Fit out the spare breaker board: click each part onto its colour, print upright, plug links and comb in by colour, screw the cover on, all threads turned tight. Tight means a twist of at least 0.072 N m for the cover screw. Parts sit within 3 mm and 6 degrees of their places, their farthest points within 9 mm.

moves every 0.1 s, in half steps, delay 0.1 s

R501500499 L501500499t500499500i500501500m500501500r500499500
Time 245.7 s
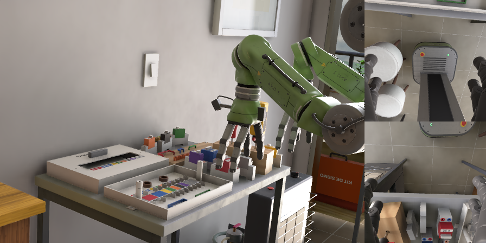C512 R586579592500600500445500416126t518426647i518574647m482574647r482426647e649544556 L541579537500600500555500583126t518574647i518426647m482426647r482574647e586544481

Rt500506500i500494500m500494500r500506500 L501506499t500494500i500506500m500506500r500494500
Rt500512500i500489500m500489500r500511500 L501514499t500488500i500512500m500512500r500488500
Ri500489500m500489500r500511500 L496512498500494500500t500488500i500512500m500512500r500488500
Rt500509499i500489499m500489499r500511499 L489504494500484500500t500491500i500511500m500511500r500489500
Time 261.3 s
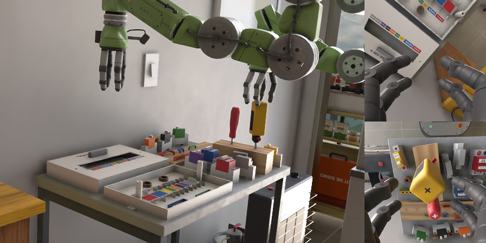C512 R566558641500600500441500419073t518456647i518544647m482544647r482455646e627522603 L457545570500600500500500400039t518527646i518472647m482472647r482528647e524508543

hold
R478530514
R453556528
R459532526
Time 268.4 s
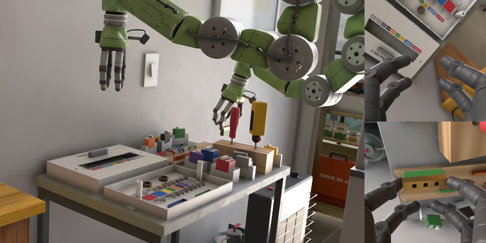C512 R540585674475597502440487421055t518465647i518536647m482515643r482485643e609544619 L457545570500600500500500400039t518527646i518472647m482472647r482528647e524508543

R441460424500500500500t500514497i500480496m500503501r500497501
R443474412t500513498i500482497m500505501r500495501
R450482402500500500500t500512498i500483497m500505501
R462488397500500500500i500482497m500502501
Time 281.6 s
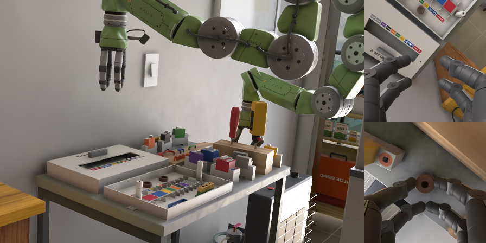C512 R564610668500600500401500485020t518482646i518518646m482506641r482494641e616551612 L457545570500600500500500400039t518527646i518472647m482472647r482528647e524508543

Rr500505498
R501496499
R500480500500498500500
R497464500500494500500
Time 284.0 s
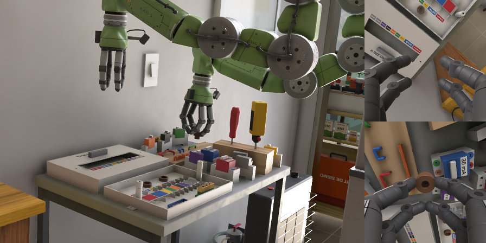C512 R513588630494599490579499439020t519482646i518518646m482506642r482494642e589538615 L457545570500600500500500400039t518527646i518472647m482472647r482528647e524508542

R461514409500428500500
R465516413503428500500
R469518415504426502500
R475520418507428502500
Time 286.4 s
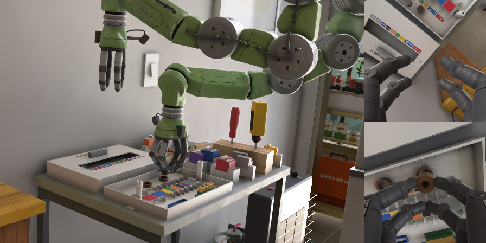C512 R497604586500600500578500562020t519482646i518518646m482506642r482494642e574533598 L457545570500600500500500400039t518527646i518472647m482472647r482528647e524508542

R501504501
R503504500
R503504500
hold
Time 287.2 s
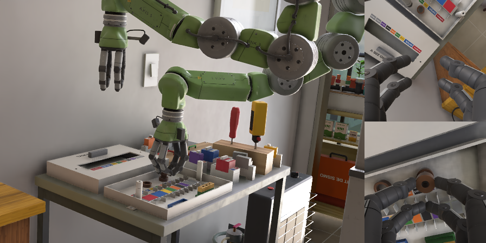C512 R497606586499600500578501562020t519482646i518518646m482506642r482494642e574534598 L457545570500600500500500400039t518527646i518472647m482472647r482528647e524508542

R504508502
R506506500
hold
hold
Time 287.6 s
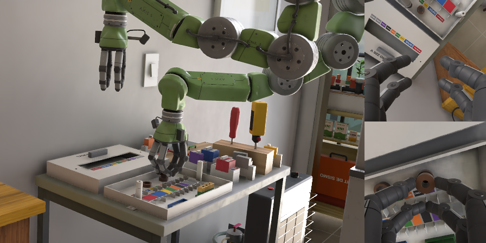C512 R497607587498600500578501562020t519482646i518518646m482506642r482494642e574534598 L457545570500600500500500400039t518527646i518472647m482472647r482528647e524508543

R507498499
R507492499
R503490500
R501490501
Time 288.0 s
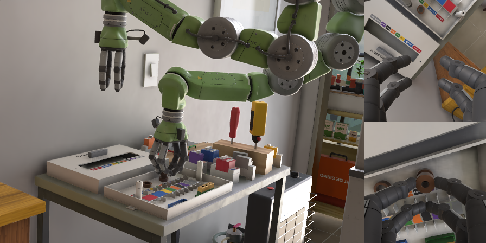C512 R497606586499600500578501562020t519482646i518518646m482506642r482494642e574534598 L457545570500600500500500400039t518527646i518472647m482472647r482528647e524508542

R501496501
R503502500
R503504500
R503506500
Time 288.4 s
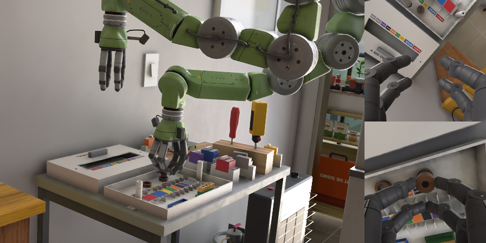C512 R497606587499600500578501562020t519482646i518518646m482506642r482494642e574534598 L457545570500600500500500400039t518527646i518472647m482472647r482528647e524508542

R503508500
R503508500
hold
hold
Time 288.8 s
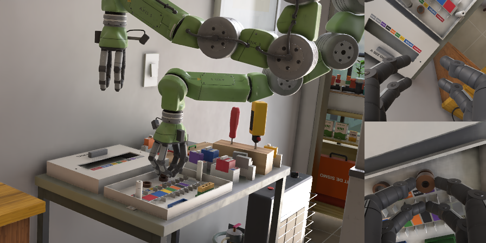C512 R497608587499600500578501562020t519482646i518518646m482506642r482494642e574534598 L457545570500600500500500400039t518527646i518472647m482472647r482528647e524508542

hold
R503504500t500521490i501471486m500485492r500514492
R503510500t500526487i501464481m500479487r500521487
R504512502i501463480m500479487r500522487
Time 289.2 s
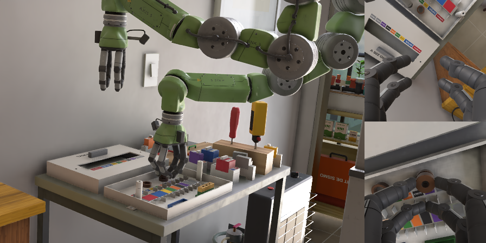C512 R497608587499600500578501562019t519483646i518518646m482505641r482494641e573535598 L457545570500600500500500400039t518527646i518472647m482472647r482528647e524508542

R507516502t500527487i501462480m500478487r500522487
R507520502t500526487r500522487
R510524502i501462480
R511530503
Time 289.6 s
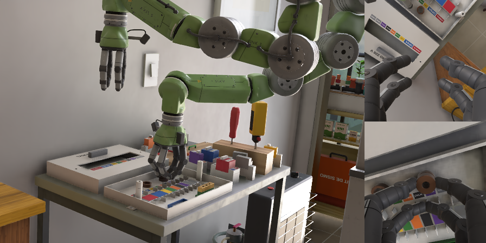C512 R497610586498600501578501562018t519484645i518518646m482505641r482495641e573535598 L457544570500600500500500400039t518527646i518472647m482472647r482528647e524508543

R510528502
R510528502
hold
hold
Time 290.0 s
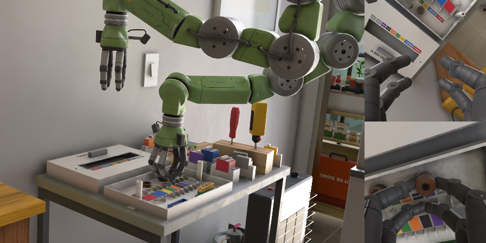C512 R497610587498600500578502562018t519484645i518518646m482504639r482495641e573535598 L457544570500600500500500400039t518527646i518472647m482472647r482528647e524508543

R510532502
R510536502
R511536503m500481491
hold
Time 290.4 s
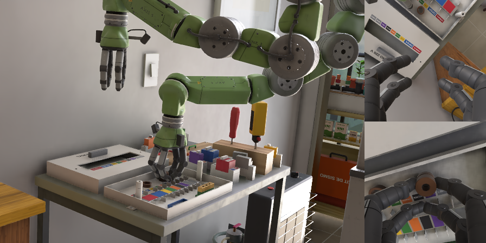C512 R497611587497600500578502562018t519484645i518518645m482503638r482494642e573535598 L457544570500600500500500400039t518527646i518472647m482472647r482528647e524508543

hold
hold
R513540502
R513544502
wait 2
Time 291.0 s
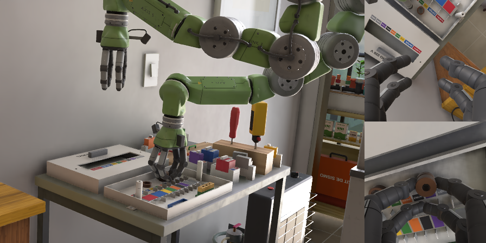C512 R497611587497600500578502562018t519485645i518519646m482502638r482495641e573535598 L458544570500600500500500400039t518527646i518472647m482472647r482528647e524508543

hold
R508500503
R504462502
R500454500
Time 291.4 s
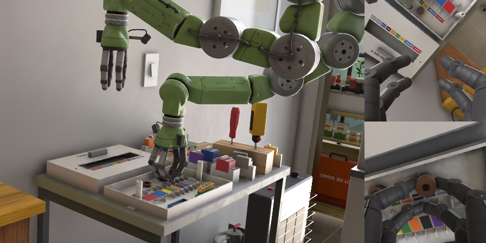C512 R497609587499600500578501562018t519483646i518518646m482502639r482494642e574535598 L457545570500600500500500400039t518527646i518472647m482472647r482528647e524508543

R501470499
R510488499
hold
hold
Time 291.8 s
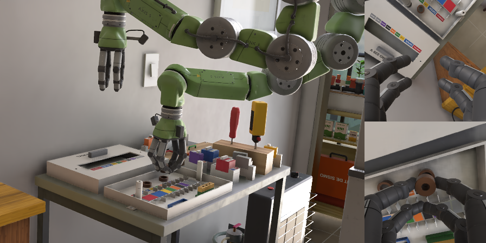C512 R497604587499600500578501562018t519484646i518518646m482502640r482493643e574534598 L457544570500600500500500400039t518527646i518472647m482472647r482528647e524508542

hold
R499502501
hold
hold
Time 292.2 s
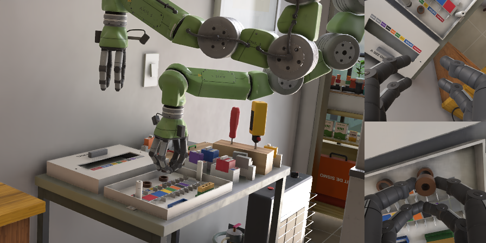C512 R497604587499600500578501562018t519484646i518518646m482502640r482493643e574534598 L456545570500600500500500400039t518527646i518472647m482472647r482528647e524508543

R506500500504500502500
R506502500505500503500
R504506499
R503508500
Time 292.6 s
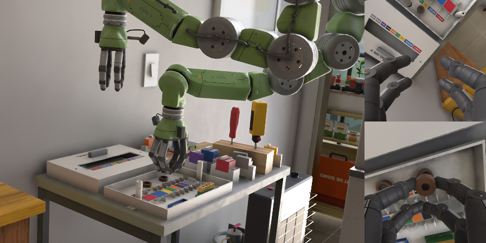C512 R497605587498600503578500562018t519484646i518518646m482502640r482493643e574534598 L457545570500600500500500400039t518527646i518472647m482472647r482528647e524508542

R501510501
R501512501
R503510500
R504506499
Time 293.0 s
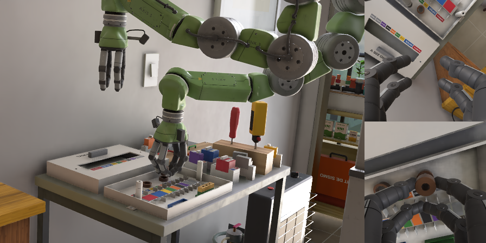C512 R497607587498600503578500562018t519484645i518518646m482502640r482493643e574535598 L456545570500600500500500400039t518527646i518472647m482472647r482528647e524508543

R503504500
R503506500
R503508500
R503510500
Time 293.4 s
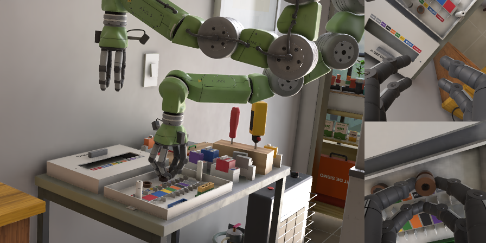C512 R497608587498600503578500562018t519484645i518518646m482502640r482493643e574535598 L457545570500600500500500400039t518527646i518472647m482472647r482528647e524508542

Ri500461478m500481489r500525484
hold
hold
R503500503
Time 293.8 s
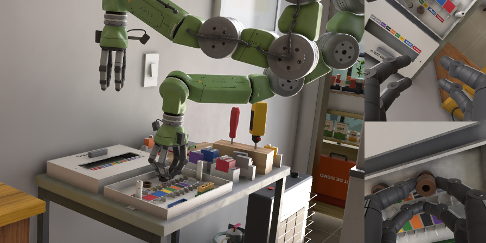C512 R497609586497600503578500562018t519484645i518518646m482502640r482493643e574535598 L457545570500600500500500400039t518527646i518472647m482472647r482528647e524508543

R504494502
R504494502
R504492499
R504494499
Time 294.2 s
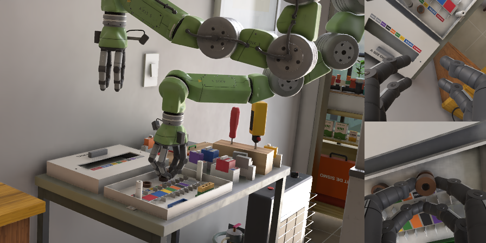C512 R497608587498600503578500562018t519484645i518518646m482502640r482493643e574535598 L456545570500600500500500400039t518527646i518472647m482472647r482528647e524508543

R504500499
R503506500
R501508501
R501508501
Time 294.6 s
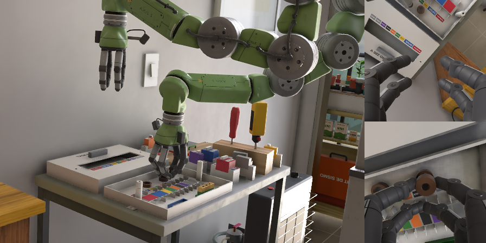C512 R497608586498600503578500562018t519484645i518518646m482502640r482493643e574535598 L457545570500600500500500400039t518527646i518472647m482472647r482528647e524508542

R504508502
R506508500
hold
hold
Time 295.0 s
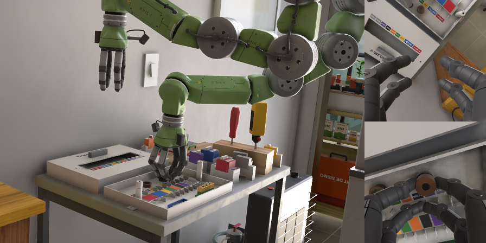C512 R497610587498600503578500562018t519484645i518518646m482502640r482493643e574535598 L456545570500600500500500400039t518527646i518472647m482472647r482528647e524508543

hold
R503500500
hold
hold
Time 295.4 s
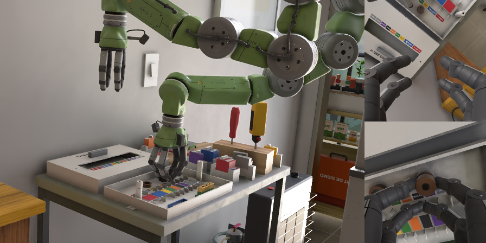C512 R497610586498600503578500562018t519484645i518518646m482502640r482493643e574535598 L457545570500600500500500400039t518527646i518472647m482472647r482528647e524508542

R503500500
hold
hold
Rt500513495i500478491m500490495r500513493
Rt500501500i500499500m500499500r500501500
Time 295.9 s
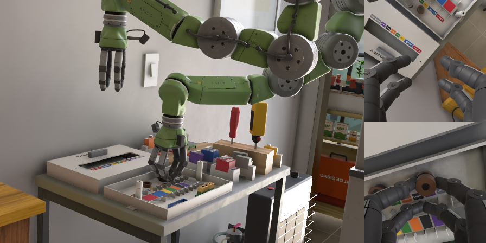C512 R497610586498600503578500562018t519484645i518518646m482502640r482493643e574535598 L457545570500600500500500400039t518527646i518472647m482472647r482528647e524508542

Rt500499500i500501500m500501500r500499500
Rt500499500i500501500m500502501r500499500
Rt500498499i500501499m500503500r500500499
Rt500498499i500502499m500504500r500499499
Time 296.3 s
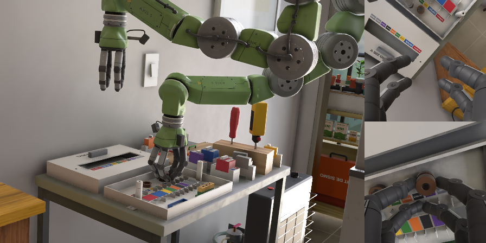C512 R497610586498600503578500562023t519482646i518521647m482503640r482490644e574535598 L457545570500600500500500400039t518527646i518472647m482472647r482528647e524508542

Rt500494500i500504500m500515504r500491501
Rt500494501i500504500m500521507r500489502
Rt500497501i500502500m500525508r500489502
Rm500513504r500490503
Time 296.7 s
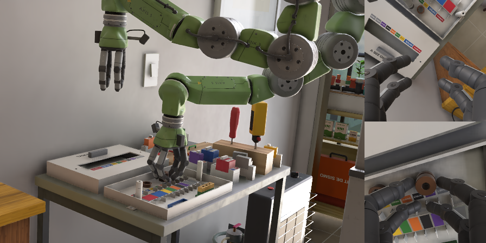C512 R497610586498600503578500562032t519476646i518524647m482514643r482485644e574535598 L457545570500600500500500400039t518527646i518472647m482472647r482528647e524508543

Rm500513504r500489503
Rm500514504r500490502
Rm500516504r500497500
Rm500517504r500501500
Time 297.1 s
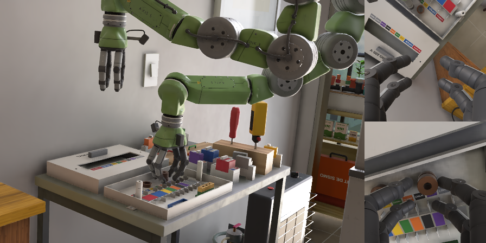C512 R496610586498600502578500562032t519476646i518524646m482517644r482474647e574535598 L456545570500600500500500400039t518527646i518472647m482472647r482528647e524508542

Rm500518504
R508498503m500520504
R510490505m500521504
R510486505m500522504
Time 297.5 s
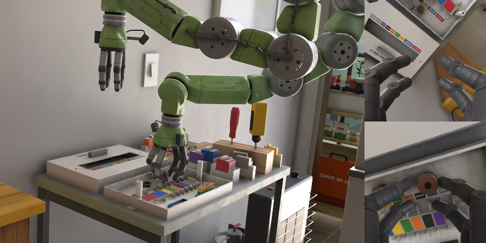C512 R496608586498600502578500562032t519476646i518524646m482522646r482475647e574535598 L456545570500600500500500400039t518527646i518472647m482472647r482528647e524508542

Rm500518503
Rm500499500
Rm500490499
Rm500488498
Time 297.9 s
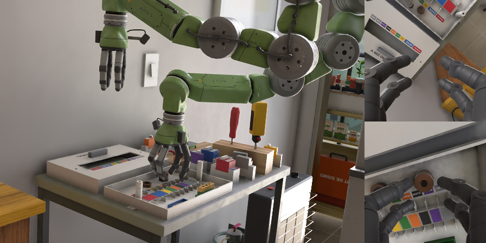C512 R497608587498600503578500562032t519476646i518524646m482533648r482476647e574535598 L457545570500600500500500400039t518527646i518472647m482472647r482528647e524508543

hold
hold
R501498499
hold
